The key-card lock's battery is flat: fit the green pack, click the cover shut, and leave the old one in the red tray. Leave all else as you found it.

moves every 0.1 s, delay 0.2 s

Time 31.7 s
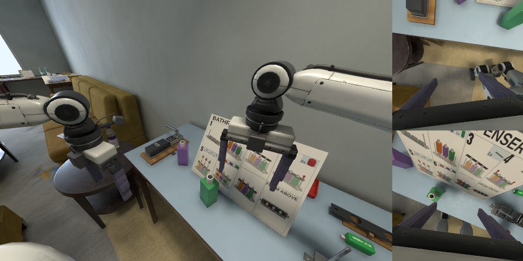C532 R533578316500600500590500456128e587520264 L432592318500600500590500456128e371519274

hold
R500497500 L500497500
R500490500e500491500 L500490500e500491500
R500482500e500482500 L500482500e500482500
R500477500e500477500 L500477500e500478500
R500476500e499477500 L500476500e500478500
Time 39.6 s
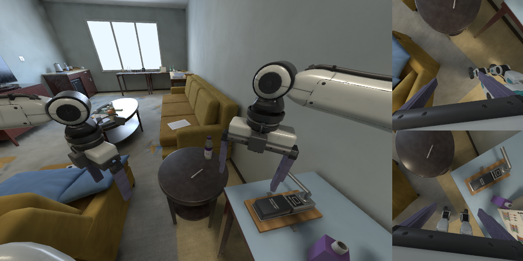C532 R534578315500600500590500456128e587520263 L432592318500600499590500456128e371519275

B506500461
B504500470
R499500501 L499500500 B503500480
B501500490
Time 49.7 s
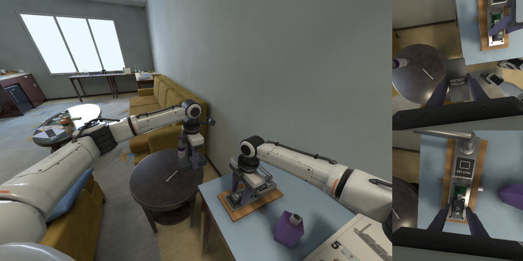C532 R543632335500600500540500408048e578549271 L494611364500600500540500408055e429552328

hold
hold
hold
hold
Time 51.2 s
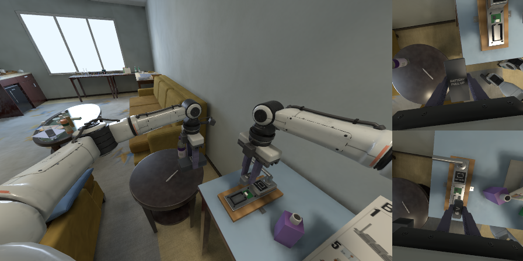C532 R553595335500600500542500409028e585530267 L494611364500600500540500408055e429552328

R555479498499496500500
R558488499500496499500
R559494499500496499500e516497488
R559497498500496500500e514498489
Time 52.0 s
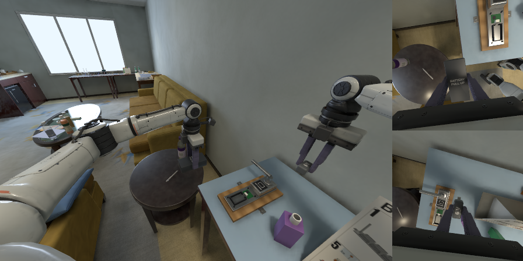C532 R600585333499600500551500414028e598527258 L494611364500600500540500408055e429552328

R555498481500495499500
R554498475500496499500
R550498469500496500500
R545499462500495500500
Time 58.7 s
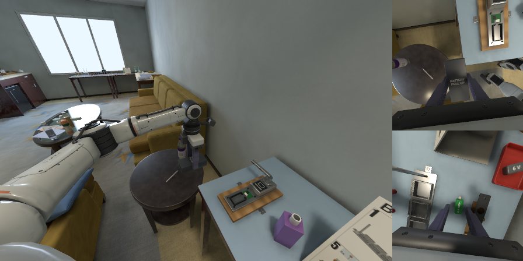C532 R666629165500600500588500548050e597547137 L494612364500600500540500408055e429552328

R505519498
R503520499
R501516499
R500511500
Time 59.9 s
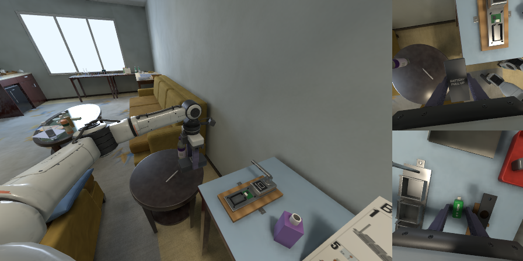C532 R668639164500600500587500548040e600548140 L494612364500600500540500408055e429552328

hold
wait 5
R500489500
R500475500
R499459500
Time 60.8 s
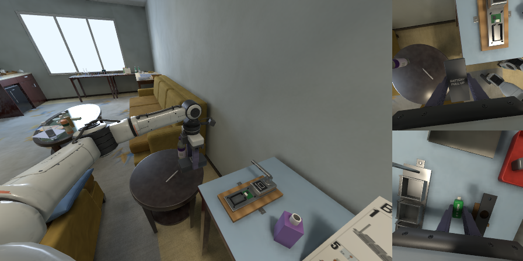C532 R668639164500600500587500548028e600548140 L494612364500600500540500408055e429552328

R499447500e494493494
R499442501e494493495
R496441502500501500500e497493497
R488443507500504500500e496492496
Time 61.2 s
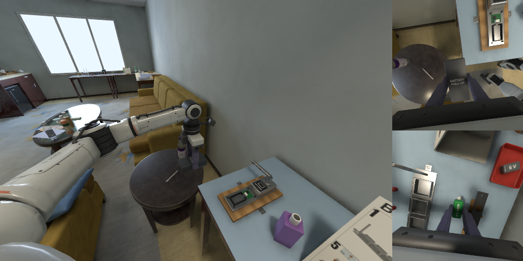C532 R668618164500600500587500549028e597544137 L494611364500600500540500408055e429552328

R479448513500506501500
R467459520500508501500e487483492
R458471526500511501500e482476489
R451484530500513501500e481484489
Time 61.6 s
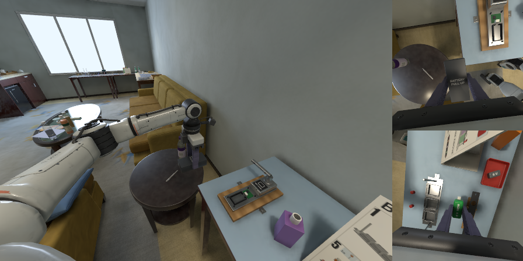C532 R659593170501600500591499541028e593539134 L494611364500600500540500408055e429552328

R449493533501513501500e484496491
R450498536501514501500
R451500538501514502500
R454501541501514502500
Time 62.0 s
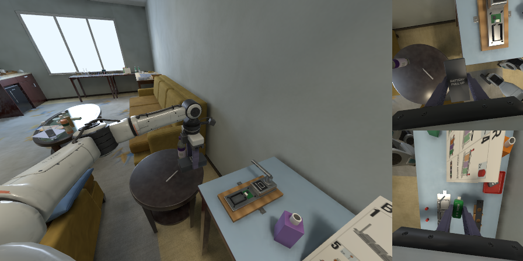C532 R637588184502600499598499522028e586535130 L494611364500600500540500408055e429552328

R457501544501514501500e514500508
R459501548501514501500e525501515
R462501550501514501500e535501524
R466501552501514502500
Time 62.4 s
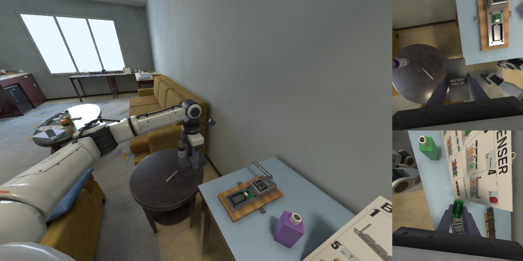C532 R619588203501600499600499501028e592534134 L494611364500600500540500408055e429552328

R468500554501514502500
R469500555501514501500
R469501554501513501500
R469501554501513501500
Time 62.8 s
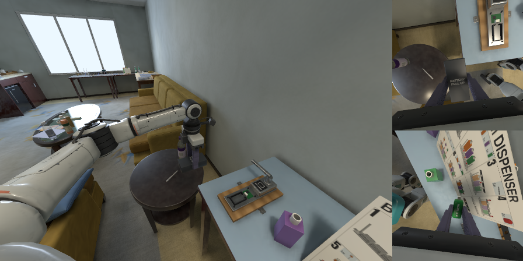C532 R605588225501600499598499480028e612535153 L494611364500600500540500408055e429552328

R470500554501514500500
R470499554501514500500e521513579 Le500501500
R470499553501514501500e511507575
R470499553501513501500e503501571
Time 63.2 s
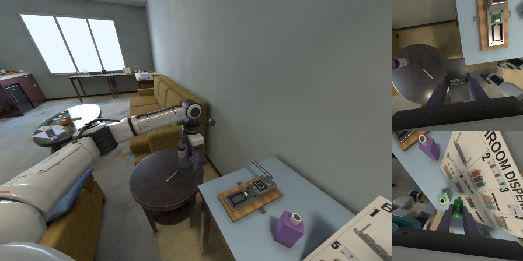C532 R593589246500600499593499463028e627543187 L494611364500600500540500408055e429552328

R470501553501513500500e496493568
R470500553501514500500e490490564
R470499553501514501500e485484557 Le500499500
R471500553501513501500e481483552
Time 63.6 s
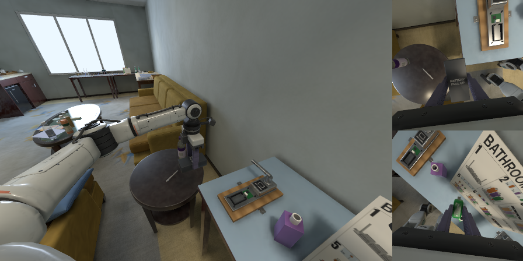C532 R580588269501600499584499445028e625541218 L494611364500600500540500408055e429552328

R471500553501513500500
R470500553501514500500
R471500554502514500500
R471501554502513500500
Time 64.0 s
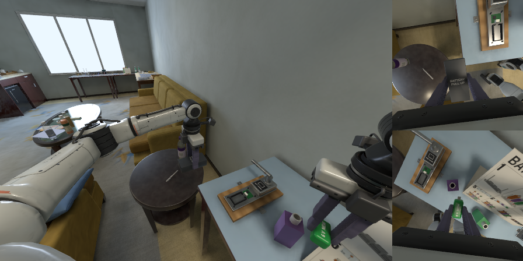C532 R567588292500600498571499429028e614536242 L494611364500600500540500408055e429552328

R471502553501513500500
R472509552501513500500
R474519550502513501500
R478532543502511501500
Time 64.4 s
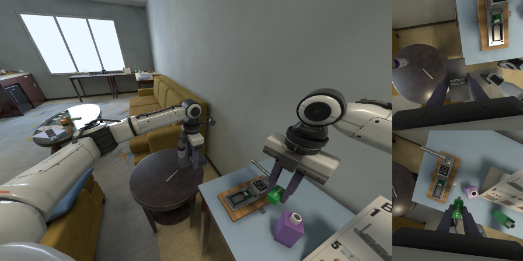C532 R554589315501600498555498416028e597535261 L494611364500600500540500408055e429552328

R482543535502508500500e468516519
R488551524502506500500e478525511
R494553514
R499549507501501500500
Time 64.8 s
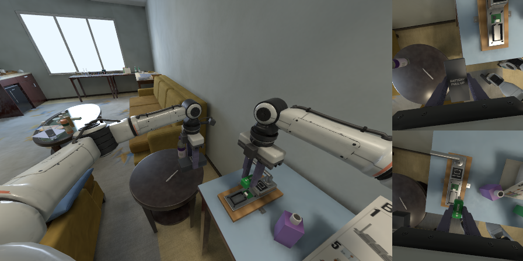C532 R543608333500600499540499409028e582543269 L494611364500600500540500408055e429552328

R502540502
R501526500
R501515500
R500507500
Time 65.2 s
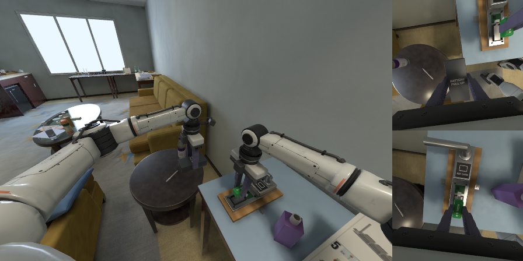C532 R543625335500600500540500408028e579553270 L494611364500600500540500408055e429552328

hold
hold
hold
R501501500
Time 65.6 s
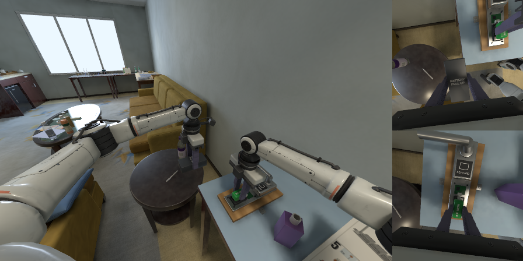C532 R543627335500600500540500408028e579554269 L494611364500600500540500408055e429553328

R501502499
R500504499
R500504500
R500504500
R500505500
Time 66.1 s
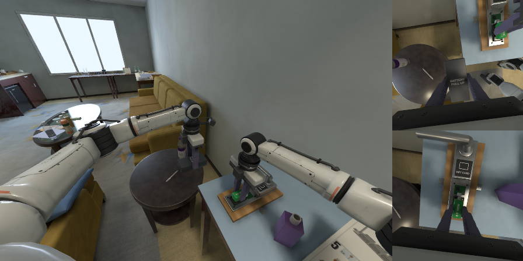C532 R543629335500600500540500408028e579555269 L494611364500600500540500408055e429552328

R500505500
R500504500
R499504500
R499504500
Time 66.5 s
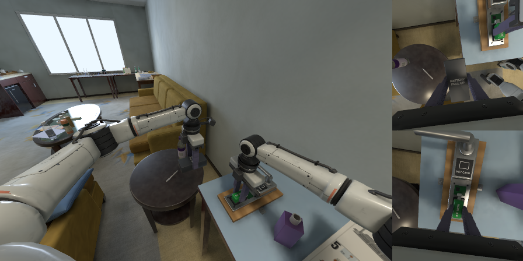C532 R543631335500600500540500408028e579556269 L494611364500600500540500408055e429552328

R500503500
hold
hold
R500500500
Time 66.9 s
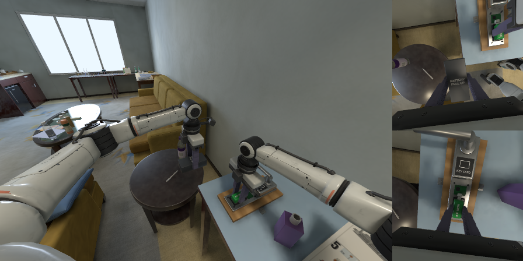C532 R543632335500600500540500408028e579557269 L494611364500600500540500408055e429553328

hold
hold
hold
R500500500500500500516
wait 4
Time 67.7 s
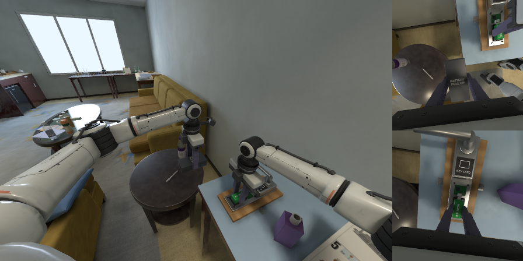C532 R543632335500600500540500408044e579557269 L494611364500600500540500408055e429553328

hold
R500491500
R500479499
R502467495
R505460489 L501500499
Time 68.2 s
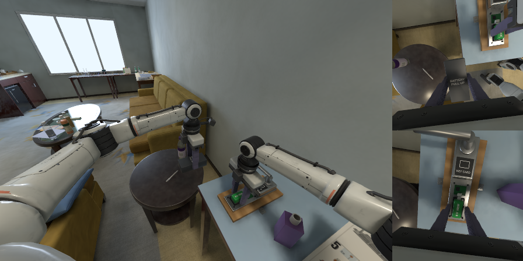C532 R543627335500600500540500408044e580555269 L494611364500600500540500408055e429552328

R512462476 L509500495
R516469463e539487479 L519501491
R519473456e541488474 L532502485
R520474454e538490472 L542504479
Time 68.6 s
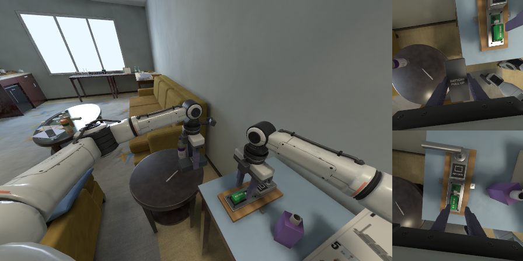C532 R547612325500600501540501408044e592548264 L498612362500600500540500408055e432553328

R520475453e535489471 L547504476
R520475453 L549504476
R520474453 L550503476e541501496
R520474454 L550502476501501499500e542496494
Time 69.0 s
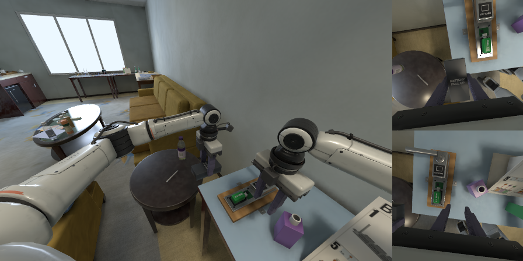C532 R555600307500600501540501408044e608542251 L515612353499600500540500408055e447554328

R519476455 L549504476
R518478458e520483465 L546506477
R515480464e516482468 L539511481
R511484471 L529517486
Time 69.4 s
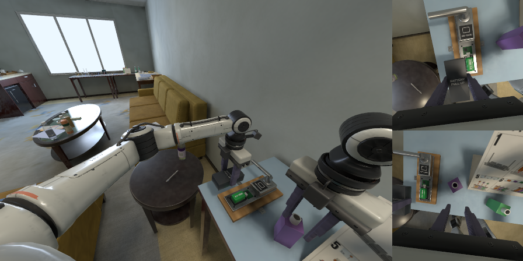C532 R563590287500600501540501408044e619537235 L537615343500600500539500408055e467554325

R507490481 L516524492
R505495489 L506528497
R502497495 L502522500
L500513501
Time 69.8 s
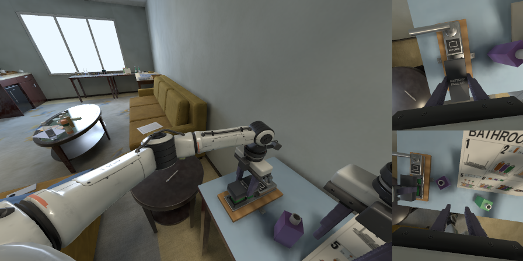C532 R568584276500600501540501408044e622534226 L548623337500600500539501408055e474559320

R500500500
L500501500
L500500500
hold
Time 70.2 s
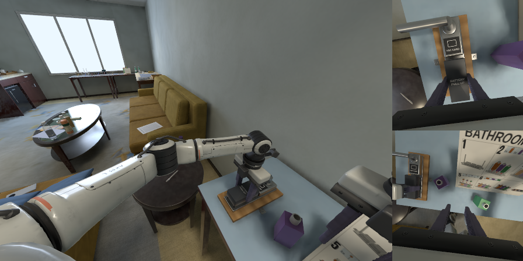C532 R568584275500600500540500408044e622534226 L548629337500600501539500408055e474560320

hold
L500502500499500500500
L500504500
L500505499
L500505500
L500506500
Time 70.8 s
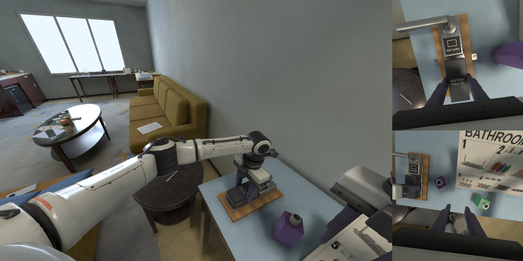C532 R568584275500600500540500408044e622534226 L548630337500600500539500408055e475561320

L500506500
hold
L500501500
hold
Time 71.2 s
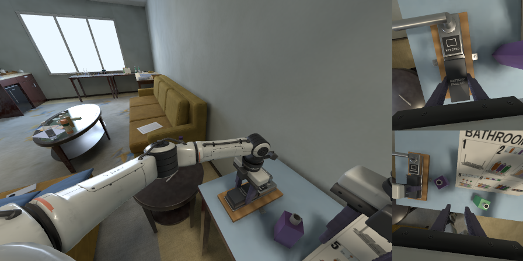C532 R568584276500600500540500408044e622534226 L548632337500600500539500408055e475562319

hold
L500504500
L500508500
L500512500
L500516500
hold
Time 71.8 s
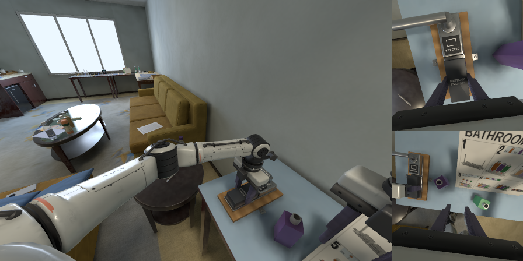C532 R569584276500600500540500408044e623534227 L548633338500600500539500408055e476563319

hold
hold
L500507500
L500500500
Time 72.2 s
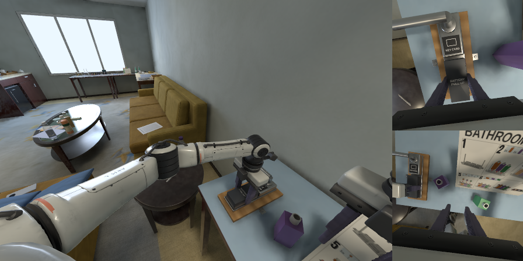C532 R569584276500600500540500408044e623534227 L548633338500600500539500408055e476563319

L500498500
hold
hold
hold
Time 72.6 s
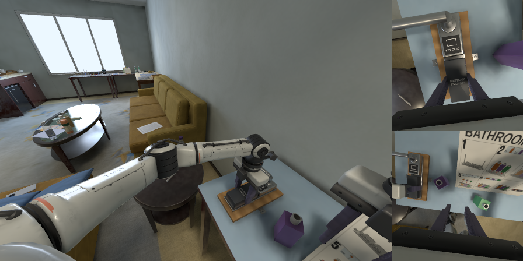C532 R568584275500600500540500408044e622534226 L548632337500600500539500408055e475562319

L500499500
L500500500500500500523
hold
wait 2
L500501500
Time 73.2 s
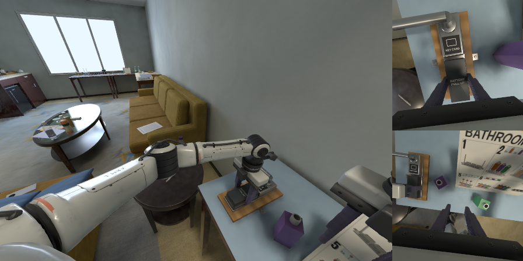C532 R568584276500600500540500408044e622534226 L548633337500600500539500408078e475563319

hold
L500499499
L500491499
L500480500
L499466500e498482506
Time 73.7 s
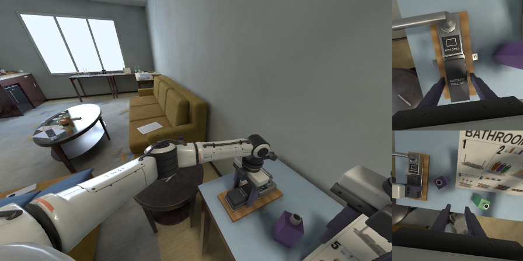C532 R568584276500600500540500408044e622534226 L548630337500600500539500408078e475562319

L496457498e496477508
L488457493
L480464487
L477474486
